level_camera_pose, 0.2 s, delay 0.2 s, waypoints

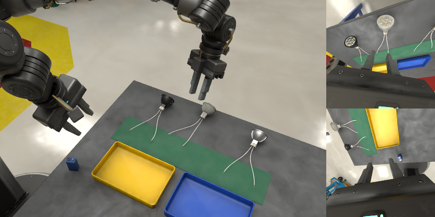R -193 548 470, 24 93 26, -44 35 -83, 46. L 109 638 662, -22 92 -32, 57 -14 -81, 32. Camera 751, 0 73 68, 100 -1 0
R452637368524593526456535417046 L527659416478592468557486419032

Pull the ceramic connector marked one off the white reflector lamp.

L541666428488591462574483435068
